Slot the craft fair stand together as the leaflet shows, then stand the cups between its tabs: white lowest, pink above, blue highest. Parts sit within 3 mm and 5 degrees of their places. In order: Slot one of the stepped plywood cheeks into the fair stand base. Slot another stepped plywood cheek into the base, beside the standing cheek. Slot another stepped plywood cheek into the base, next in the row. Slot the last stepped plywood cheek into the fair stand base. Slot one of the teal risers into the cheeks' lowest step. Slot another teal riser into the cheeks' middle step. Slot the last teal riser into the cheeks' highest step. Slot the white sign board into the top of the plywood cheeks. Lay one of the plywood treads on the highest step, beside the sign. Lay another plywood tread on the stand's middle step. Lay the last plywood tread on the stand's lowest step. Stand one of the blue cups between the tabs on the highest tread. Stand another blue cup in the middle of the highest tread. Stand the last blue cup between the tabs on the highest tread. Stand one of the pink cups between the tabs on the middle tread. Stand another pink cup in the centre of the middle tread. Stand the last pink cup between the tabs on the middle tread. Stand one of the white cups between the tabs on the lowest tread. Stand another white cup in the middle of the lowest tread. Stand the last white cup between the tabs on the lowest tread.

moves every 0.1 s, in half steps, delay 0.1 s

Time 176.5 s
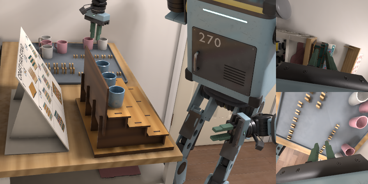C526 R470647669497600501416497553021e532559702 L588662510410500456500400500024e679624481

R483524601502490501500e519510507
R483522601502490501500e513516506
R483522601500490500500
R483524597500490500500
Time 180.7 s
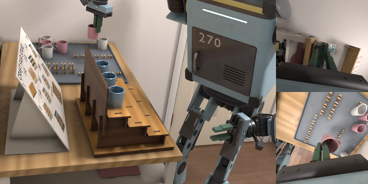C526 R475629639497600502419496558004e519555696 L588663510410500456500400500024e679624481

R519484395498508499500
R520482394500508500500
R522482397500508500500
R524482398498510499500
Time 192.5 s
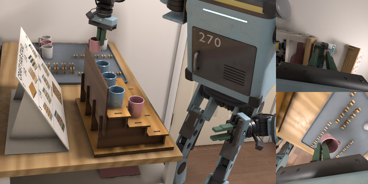C526 R482637621496600502410496544004e506573691 L588663510410500456499400500024e679625481

R536476402498518499500
R536478402500516500500
R537478400501518498500
R536478402499518497500
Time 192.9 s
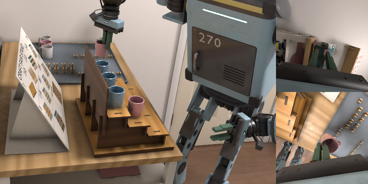C526 R490632600497600503417496555004e487576672 L588663510410500456500400500024e679624481

R538478403498516499500
R538476403500516500500e443504382
R538476403500518500500
R536476402500518500500
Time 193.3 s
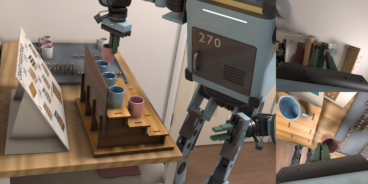C526 R498627579497600503424496565004e475578646 L588663510410500456500400500024e679625481

R538478403500516500500
R538478403498516499500
R537478404498518499500
R538476403500518500500e505486386
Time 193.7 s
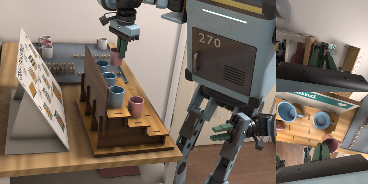C526 R505622558498600504433496575004e472577620 L588663510410500456500400500024e679625481

R537482404500516500500e514484391
R536500406500516500500e521494401
R531528415500514500500
R521562439500510500500
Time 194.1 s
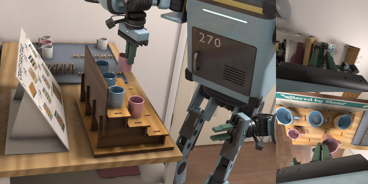C526 R513620537499600505443495582004e476576598 L588663510410500456500400500024e679624481

R512586468498506499500
R503582490
R498562499
R499534502499500502500
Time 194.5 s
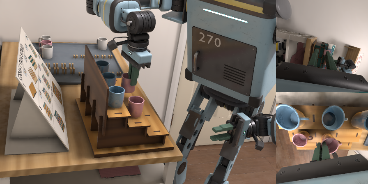C526 R516636530499600504447496585004e477585594 L588663510410500456500400500024e679624481

R499512502
hold
R499500502
hold
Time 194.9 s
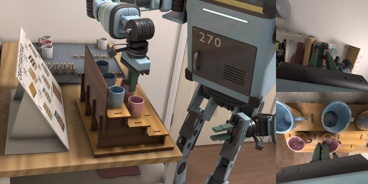C526 R515639531498600504447496585004e477585594 L588663510410500456500400500024e679624481

R500508500500496500500
R500514500500494500500
R499514502500494500500
R499512502
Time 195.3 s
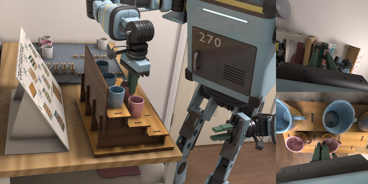C526 R515642531498600504444496583004e477586595 L588663510410500456500400500024e679624481

hold
R502502501
hold
hold
R500502500500500500517
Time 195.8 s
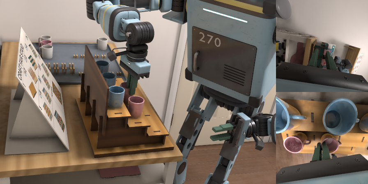C526 R515642531498600504444496583004e477587595 L588663510410500456500400500024e679624481

hold
hold
hold
R500496500
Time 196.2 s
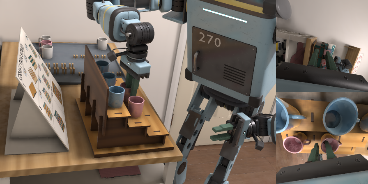C526 R515643531498600504444496583021e477587595 L588663510410500456500400500024e679624481

R500474500e497480496
R498452504
R488442528500496500500
R478448554500490500500
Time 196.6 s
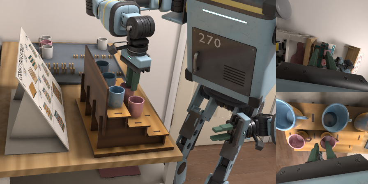C526 R515634533498600504443496582021e476582597 L588663510410500456500400500024e679625481

R465476579500486500500
R460504594500484500500
R458516602501482498500
R458516602502482501500
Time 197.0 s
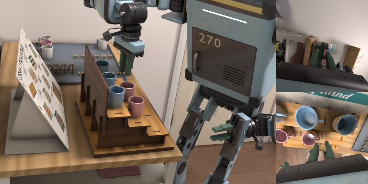C526 R507632552498600503433496574021e472581618 L588663510410500456500400500024e679625481

R456518601502482501500e504494623
R454518600500482500500
R453516597500482500500
R451518598502482501500
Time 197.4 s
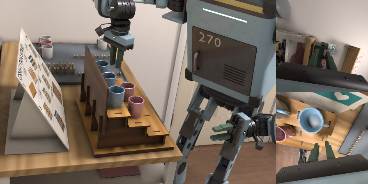C526 R497636574497600502424497565021e475580646 L588663510410500456500400500024e679624481

R445516596502482501500
R442516594502482501500
R438514592502482501500
R436516591500484500500
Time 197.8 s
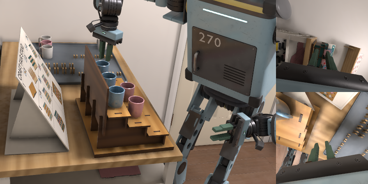C526 R485640594497600502416496554021e485577669 L588663510410500456500400500024e679624481

R431516589500484500500
R429514588502482501500e552490562
R430514586502482501500
R431516584500482500500
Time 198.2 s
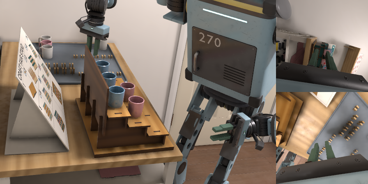C526 R470643613497600502410497543021e497575683 L588663510410500456500400500024e679624481

R431516584500484500500
R430514586501484503500e531496527
R431514584501482503500
R430514586500482500500
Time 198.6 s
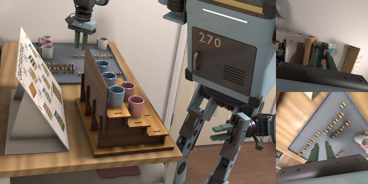C526 R455646631496600501405496531021e503573689 L588663510410500456500400500024e679624481

R430516586500484500500
R432516582502484501500
R432514582502482501500e496510498
R432514582500482500500
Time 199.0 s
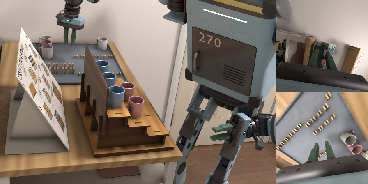C526 R440650650497600500402497519021e504573689 L588663510410500456500400500024e679624481

R432514582500484500500
R432516582502484501500
R431514584501482503500
R434516579499484502500
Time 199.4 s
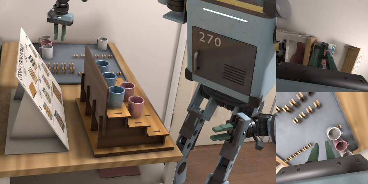C526 R425653668497600499400497506021e498575685 L588663510410500456500400500024e679624482

R449520562500488500500
R465520538502492501500
R482512518502494501500
hold
